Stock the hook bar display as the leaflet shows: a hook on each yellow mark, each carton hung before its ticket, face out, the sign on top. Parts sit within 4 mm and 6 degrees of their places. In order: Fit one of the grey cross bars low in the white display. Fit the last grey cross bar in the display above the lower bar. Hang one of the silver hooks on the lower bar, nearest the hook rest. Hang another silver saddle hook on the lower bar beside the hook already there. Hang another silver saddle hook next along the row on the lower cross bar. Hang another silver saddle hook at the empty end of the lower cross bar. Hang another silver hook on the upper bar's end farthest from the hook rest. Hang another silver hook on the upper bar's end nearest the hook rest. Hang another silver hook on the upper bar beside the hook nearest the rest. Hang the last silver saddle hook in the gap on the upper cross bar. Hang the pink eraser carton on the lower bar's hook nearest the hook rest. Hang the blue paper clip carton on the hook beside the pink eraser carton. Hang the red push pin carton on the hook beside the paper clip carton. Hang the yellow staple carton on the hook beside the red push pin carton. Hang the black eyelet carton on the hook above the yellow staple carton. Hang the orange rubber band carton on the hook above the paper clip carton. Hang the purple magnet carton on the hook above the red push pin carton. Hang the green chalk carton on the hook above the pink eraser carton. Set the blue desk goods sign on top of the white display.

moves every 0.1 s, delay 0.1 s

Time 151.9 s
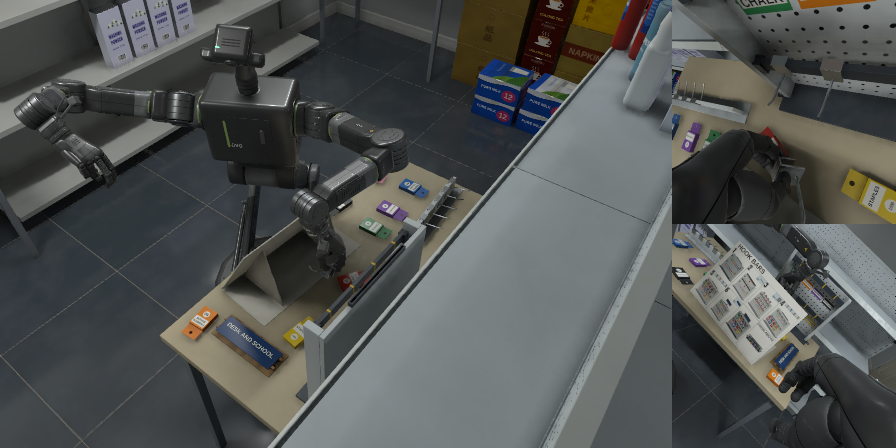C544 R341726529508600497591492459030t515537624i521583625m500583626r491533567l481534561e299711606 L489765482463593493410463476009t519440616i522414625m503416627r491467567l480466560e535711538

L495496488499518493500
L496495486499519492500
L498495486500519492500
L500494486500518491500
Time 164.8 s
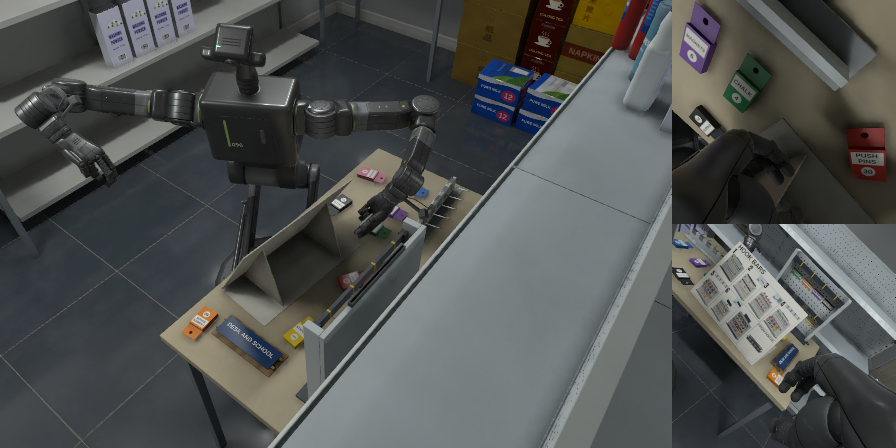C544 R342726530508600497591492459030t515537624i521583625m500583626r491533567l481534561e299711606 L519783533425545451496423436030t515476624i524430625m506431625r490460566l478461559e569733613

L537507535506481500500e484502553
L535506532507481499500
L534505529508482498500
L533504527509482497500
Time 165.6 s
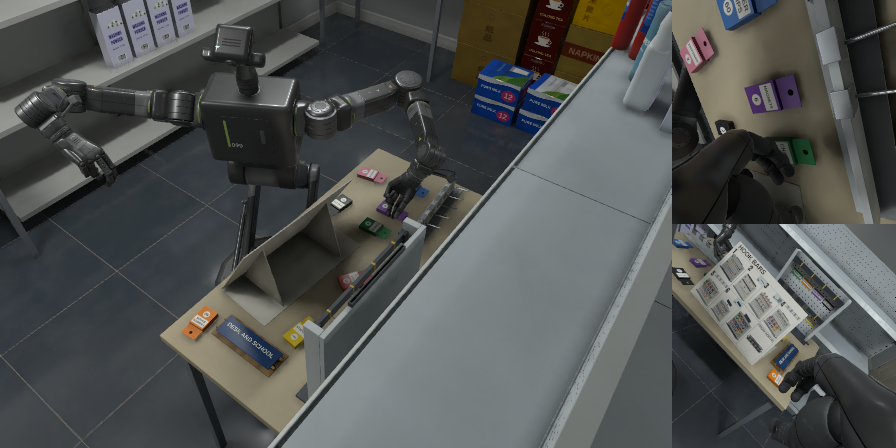C544 R342726530508600497591492459030t515537624i521583625m500583626r491533567l481534561e299712606 L547788556459561432527437427030t515476624i524430625m506431625r490460566l478461559e558729644

L522501511514484496500
L520500509514485497500
L518500507514486497500
L516499506515486497500
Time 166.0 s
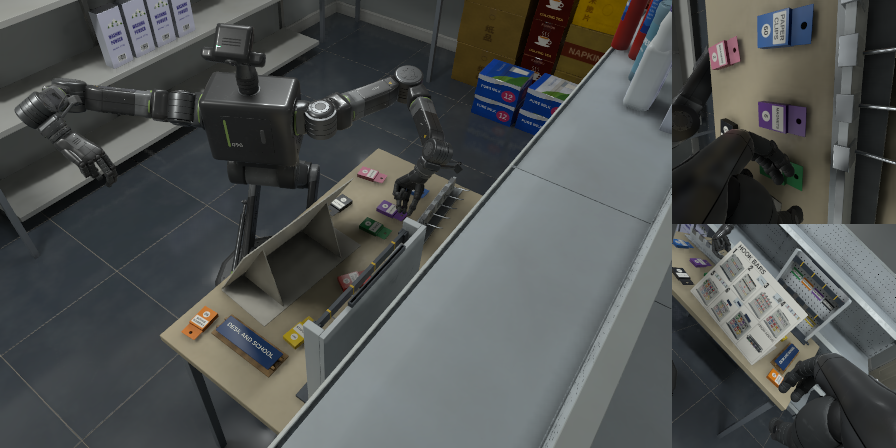C544 R342726530508600497591492459030t515537624i521583625m500583626r491533567l481534561e299711606 L557789561476575438541449424030t515476624i524430625m506431625r490460566l478461559e558725644

L515499504515486497500
L514499502515486498500
L513498500515486498500
L512498499516487499500e509496479
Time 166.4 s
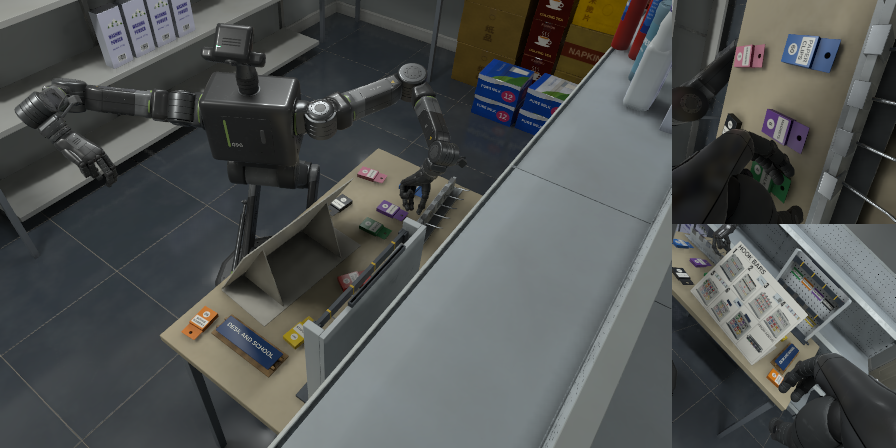C544 R342726530508600497591492459030t515537624i521583625m500583626r491533567l481534561e299711606 L563789564489587451554464424030t515476624i524430625m506431625r490460566l478461559e561720638

L511498498516487499500
L510499497516487499500
L509498496516487499500
L508498495516487500500
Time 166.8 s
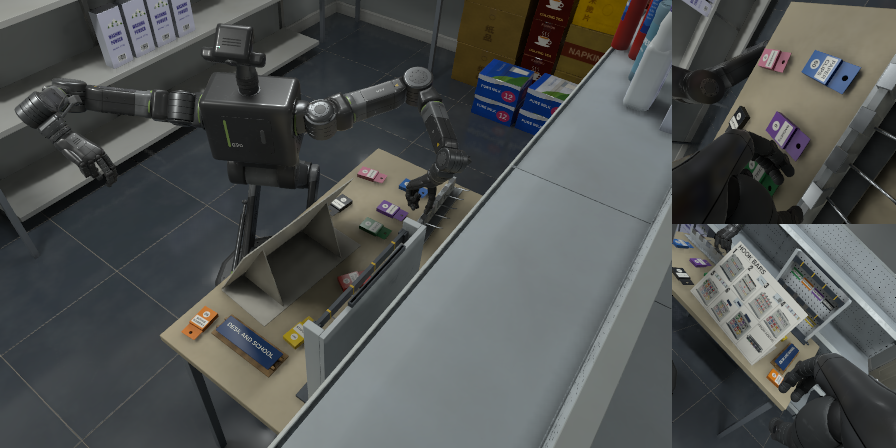C544 R342726530508600497591492459030t515537624i521583625m500583626r491533567l481534561e299711606 L568789564498595470567479429030t515476624i524430625m506431625r490460566l478461559e564718630

L507498494516487501500
L506498494515488501500
L503498496510492500500
L501499498
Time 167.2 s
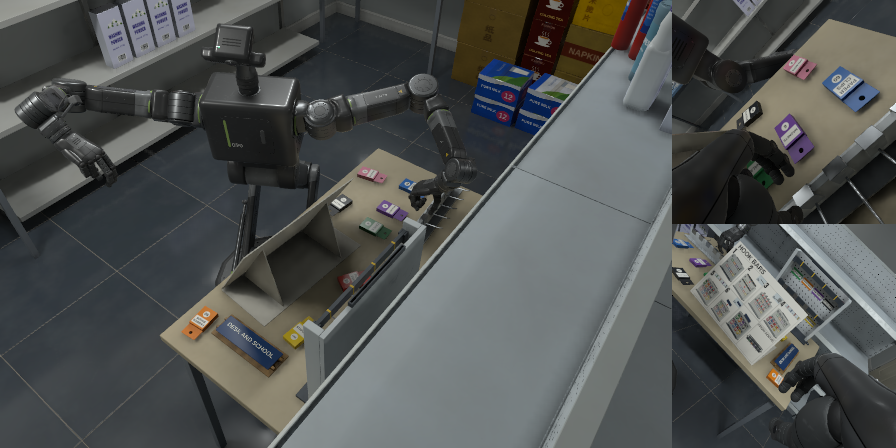C544 R342726530508600497591492459030t515537624i521583625m500583626r491533567l481534561e299711606 L571788563500600491578494438030t515476624i524430625m506431625r490460566l478461559e567718619

hold
hold
hold
hold
L499499498
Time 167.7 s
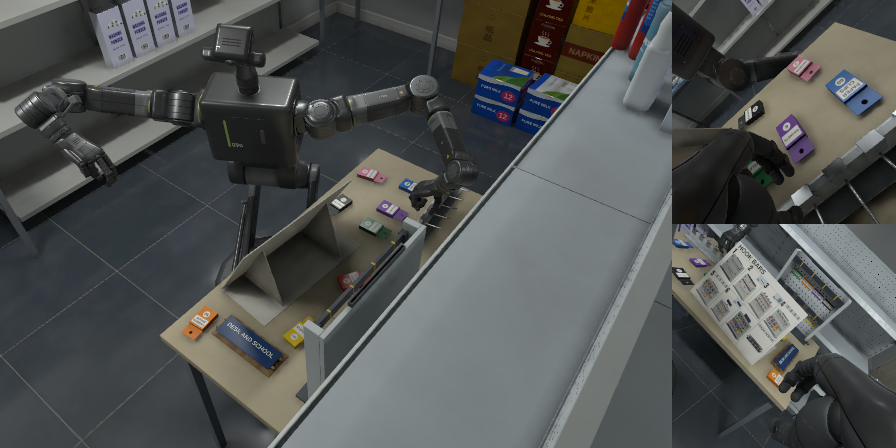C544 R342726530508600497591492459030t515537624i521583625m500583626r491533567l481534561e299711606 L571788563501600492579495439030t515476624i524430625m506431625r490460566l478461559e568718617

hold
hold
L499499499
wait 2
L501499498504496501500
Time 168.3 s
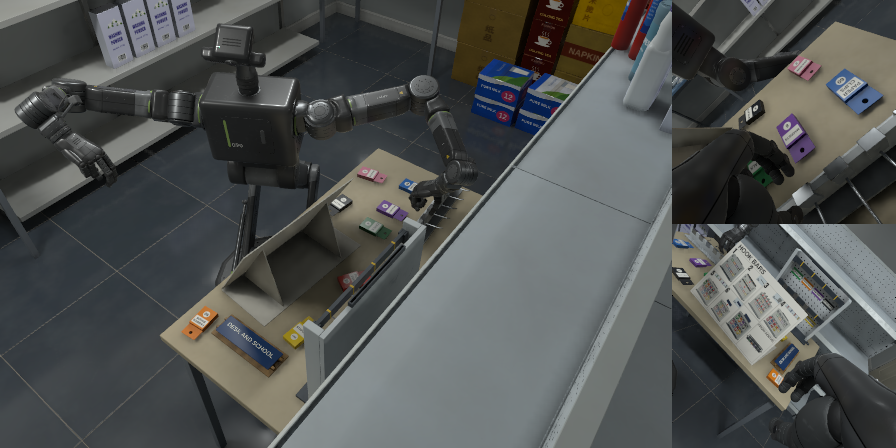C544 R342726530508600497591492459030t515537624i521583625m500583626r491533567l481534561e299711606 L571788562501600492579495439030t515476624i524430625m506431625r490460566l478461559e568718617

L502498496508493501500
L502499496507495501500
L501499498503498500500
hold
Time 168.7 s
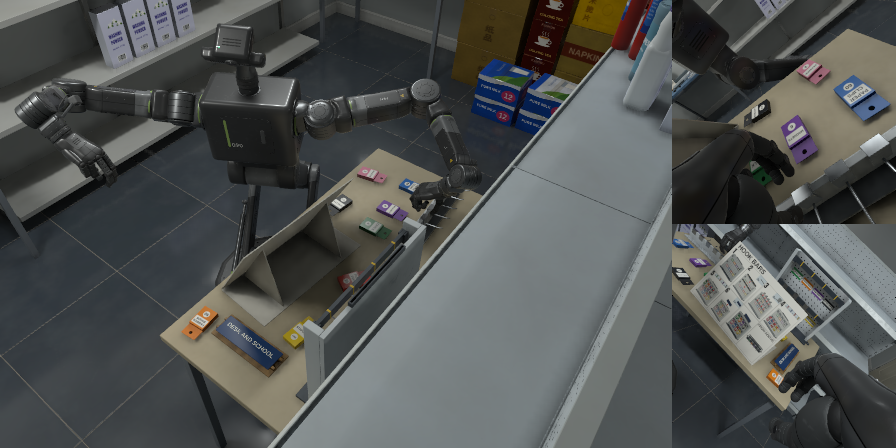C544 R342726529508600497591492459030t515537624i521583625m500583626r491533567l481534561e299711606 L572788561500600500583500444030t515476624i524430625m506431625r490460566l478461559e568719613

hold
L499499500
Lt500488501i497488501m498490500r500505498l502503499
Lt501481498i497486501
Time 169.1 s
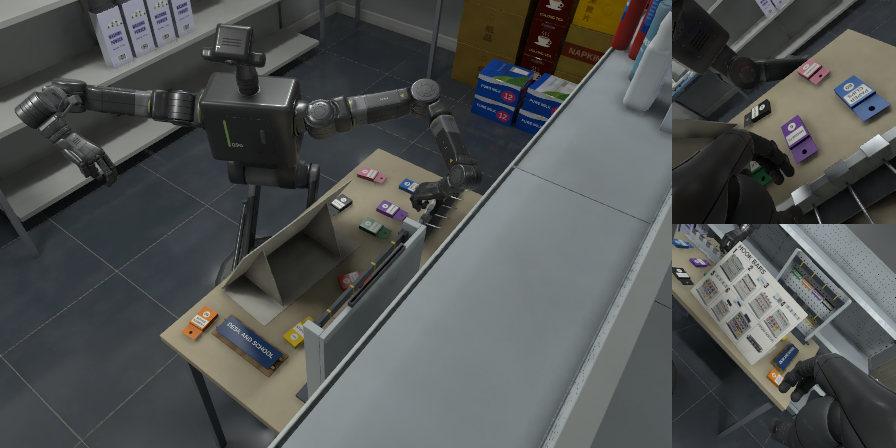C544 R342726530508600497591492459030t515537624i521583625m500583626r491533567l481534561e299711606 L572788562500600500583500444030t515475624i524430625m506431625r490460566l478461559e568719613

Lt502479496i497486500m498490500r500505499l502503500
Lt503481494i499486499m499489500r501503502l501502502
Lt502488496i500488499m499489500r500503502l501502502
Lm500492500
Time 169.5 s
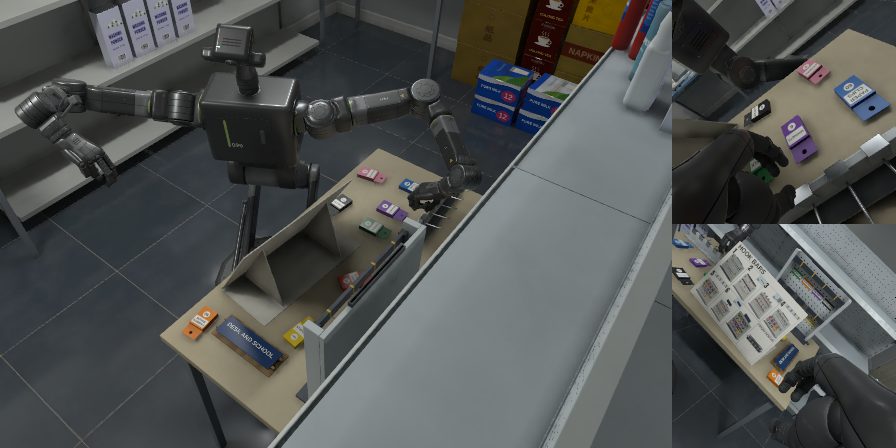C544 R342726530508600497591492459030t515537624i521583625m500583626r491533567l481534561e299711606 L572788562500600500583500444023t517452620i521411626m504416626r491466566l480465560e568719613

hold
hold
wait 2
L500502497506501501500
L501506495511502502500
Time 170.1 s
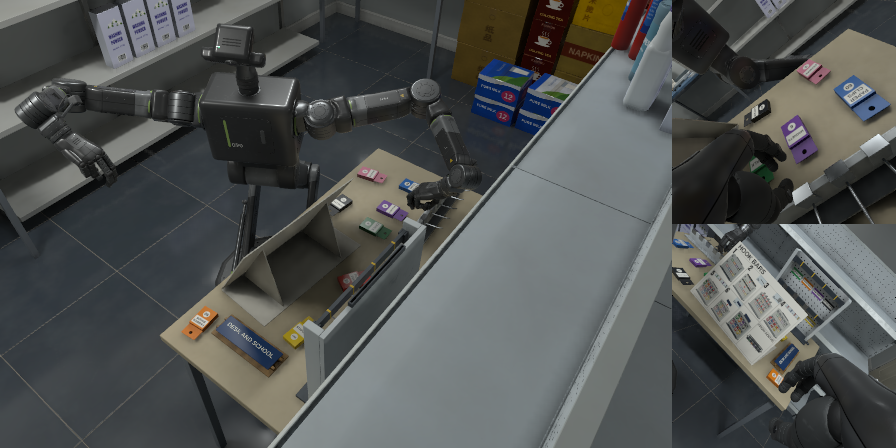C544 R342726530508600497591492459030t515537624i521583625m500583626r491533567l481534561e299711606 L572788562500600500583500444024t518447619i521406625m504411625r490467567l480466560e568719613

L502509493514504504500
L502510493514504505500
L502509494511504506500
L502506496507504505500
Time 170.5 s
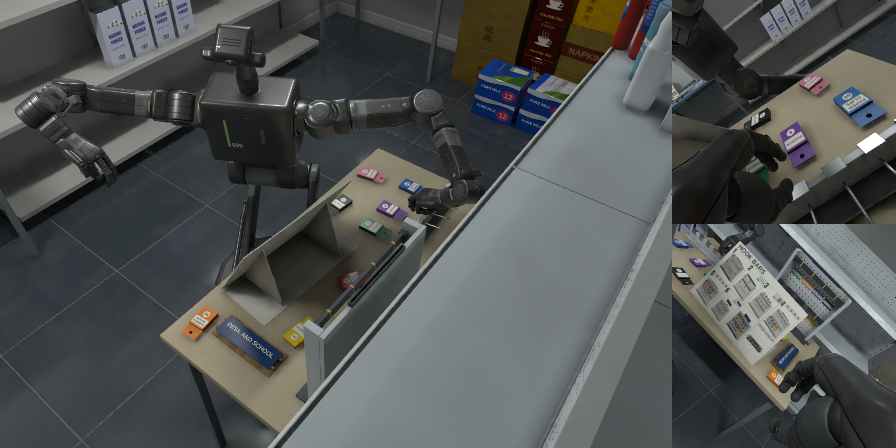C544 R342726529508600497591492459030t515537624i521583625m500583626r491533567l481534561e299711606 L572791560495599516580513442024t518447619i521405625m504411625r490467567l480466560e570724602

L503503498503503505500
L503502498501502506500
L503501498499502507500e499500489
L503501498497502508500
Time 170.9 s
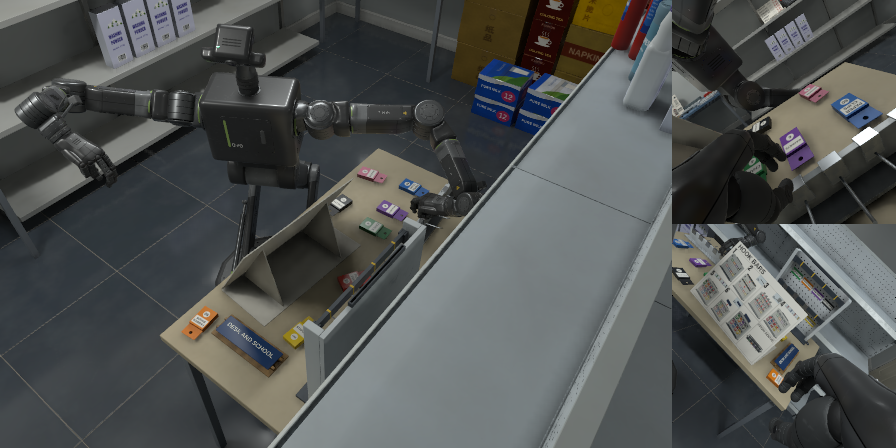C544 R342726529508600497591492459030t515537624i521583625m500583626r491533567l481534561e299711606 L573793559488597523576523440024t518447619i521405625m504411625r490467567l480466560e570727596

Re500500501 L504499499493501510500e499493495
L504498500490501512500e499493499
L505495501488500513500e499492502
L504493501487500513500e500493501
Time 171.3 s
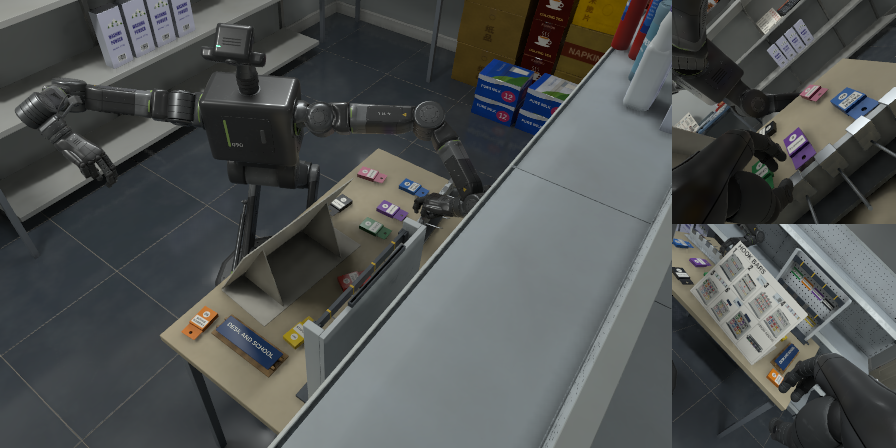C544 R342726529508600497591492459030t515537624i521583625m500583626r491533567l481534561e299711606 L575794559475596515571529436024t518447619i521405625m504411625r490467567l480466560e569725593

L503493501491500510500e499491497
L501493500496502507500e497488491
L499495498502504502500e496488485
L497499498507505497500e496491483
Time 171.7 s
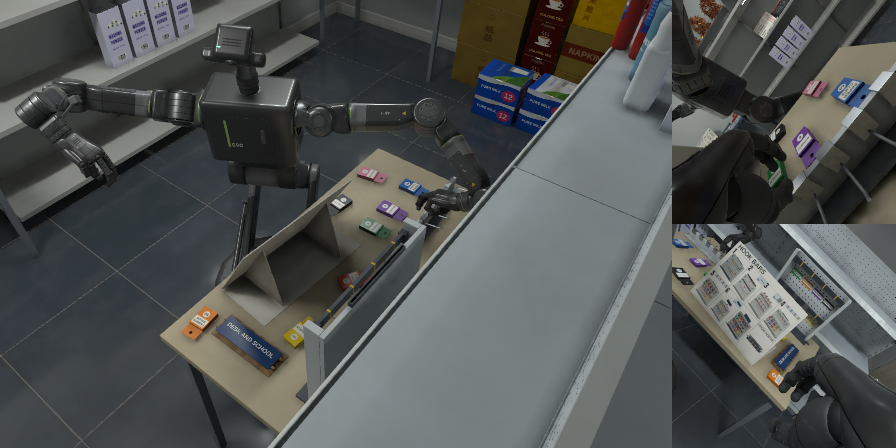C544 R342726530508600497591492459030t515537624i521583625m500583626r491533567l481534561e299711606 L576791558462592504567530432024t518447619i521405625m504411625r490467567l480466560e569722592

L496500498510506494500e496493482
L496500498510506494500e496495482
L497500498508505495500e497498486
L498500499
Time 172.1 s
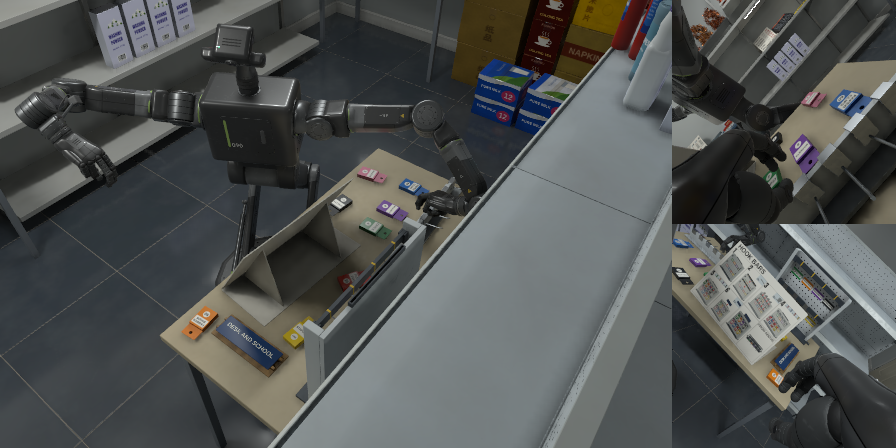C544 R342726529508600497591492459030t515537624i521583625m500583626r491533567l481534561e299711606 L575791558467593516563534430024t518447619i521405625m504411625r490467567l480466560e567719585

hold
hold
L499507502e500502498
L499515502499499500500e500505496
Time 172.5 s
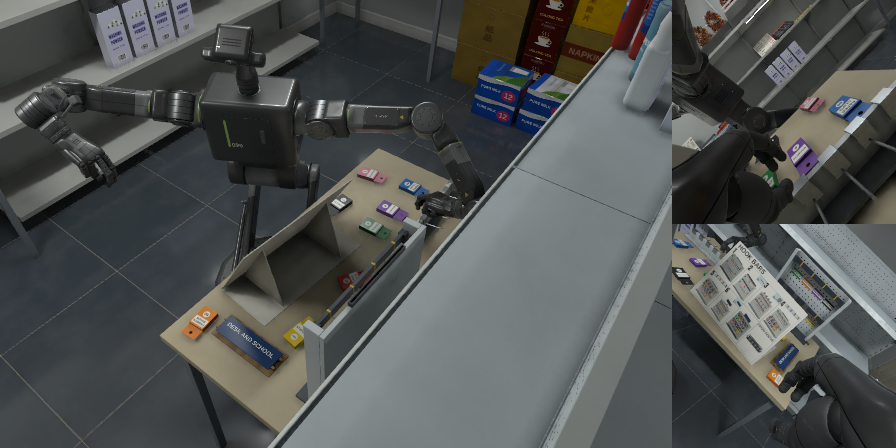C544 R342726529508600497591492459030t515537624i521583625m500583626r491533567l481534561e299711606 L575791558470593521562536430024t518447619i521405625m504411625r490467567l480466560e567719583

L499518502e500507495
L499516501e501510497
L499514500500500500500e501511498
L500513500e501512500
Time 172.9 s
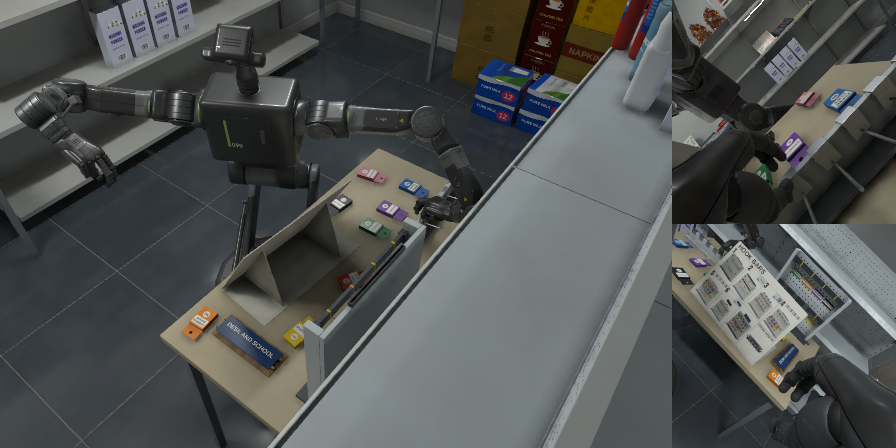C544 R342726529508600497591492459030t515537624i521583625m500583626r491533567l481534561e299711606 L574797558470593520563535431024t518447619i521405625m504411625r490467567l480466560e567721582

Lt501498499
L499502500t501499499
L499499500t501498499
Lt501497498
Lt501496497
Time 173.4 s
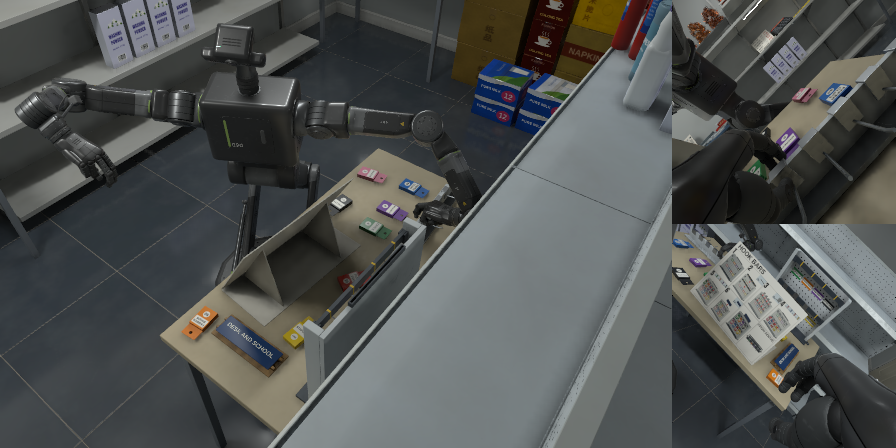C544 R342726529508600497591492459030t515537624i521583625m500583626r491533567l481534561e299711606 L574801558470593520563535431024t518447618i521405625m504411625r490467567l480466560e567725582

Lt500499500i500510501m500508500
Lt501494497
Lt502489494i500510501
Li500510500m500507500
Li500510500m500507500
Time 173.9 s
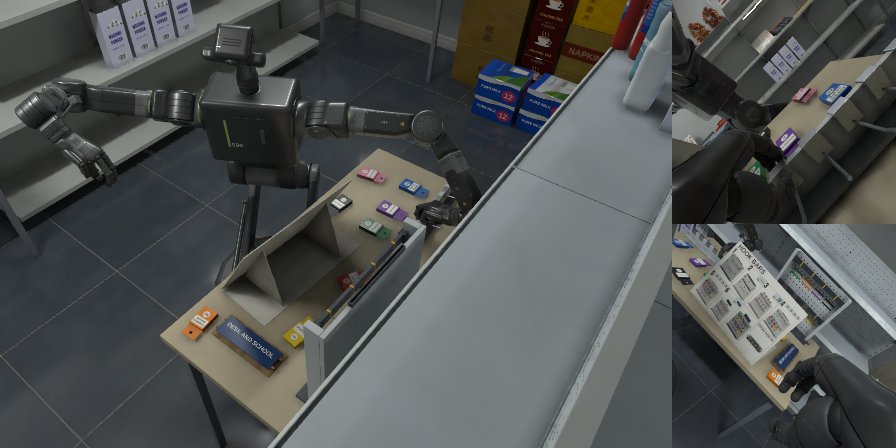C544 R342726529508600497591492459030t515537624i521583625m500583626r491533567l481534561e299711606 L574801558470593520563535431013t519444617i521414626m504418625r490467567l480466560e567724582

hold
Lm499507500
Lt501490494i501507500m499507500
hold
Lt500489493
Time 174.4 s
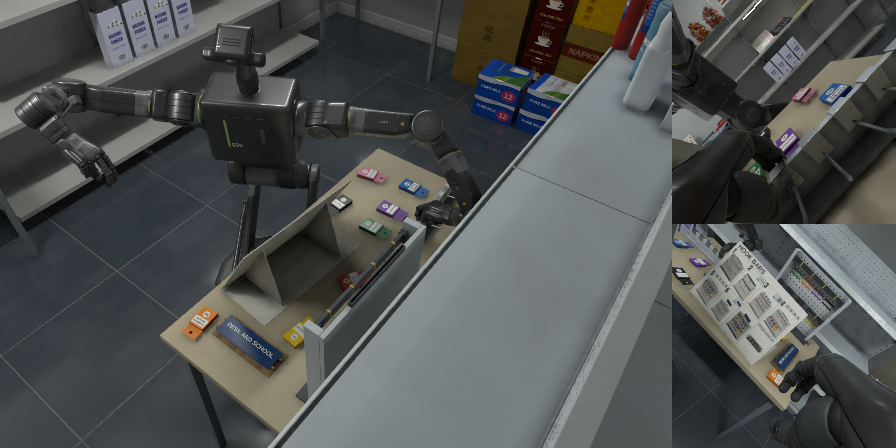C544 R342726529508600497591492459030t515537624i521583625m500583626r491533567l481534561e299711606 L574801558470593520563535431010t519444617i521417626m503421627r490467567l480466560e567724582

hold
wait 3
L499499501
hold
hold
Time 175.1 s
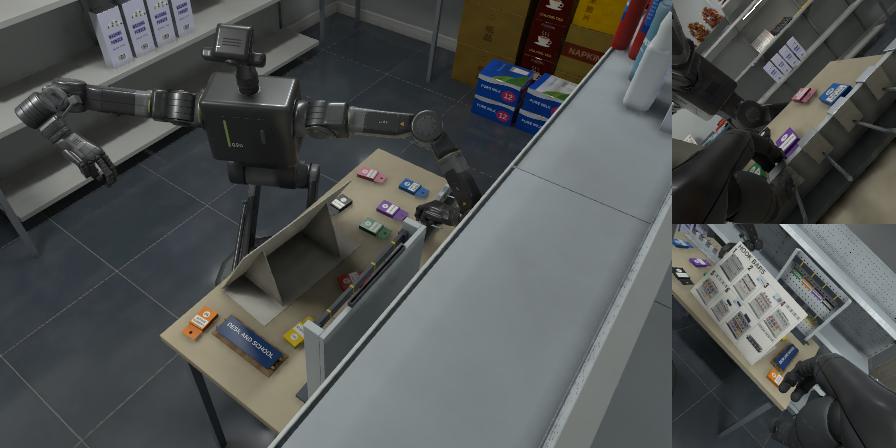C544 R342726529508600497591492459030t515537624i521583625m500583626r491533567l481534561e299711606 L574801558470593520563535431010t519444617i522417626m503422627r490467567l480466560e567724582

hold
L498487500
L498476500
L496469500500502500500
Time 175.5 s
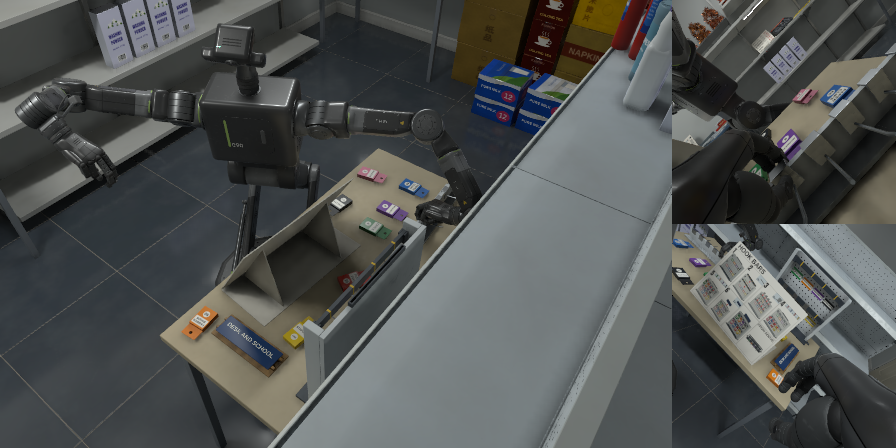C544 R342726529508600497591492459030t515537624i521583625m500583626r491533567l481534561e299711606 L574799558470593520563535431010t519445617i522417626m503422627r490467567l480466560e567723581

L492470502499504501500
L481473503498510502500
L472477503497515503500
L465479502497518504500
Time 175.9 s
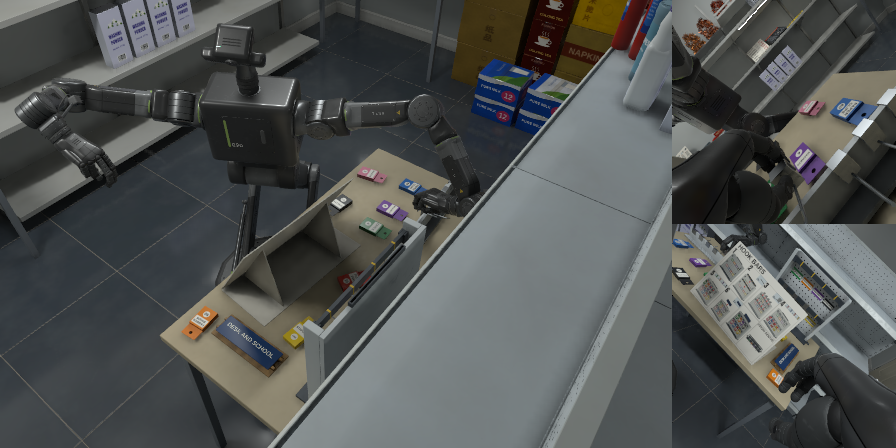C544 R342726529508600497591492459030t515537624i521583625m500583626r491533567l481534561e299711606 L570788559470593521556535424010t519445617i522417626m503422627r490467567l480466560e564709580

L464481499497519504500
L464483496497520504500
L464485493497520504500
L465487490497520504500e490486490
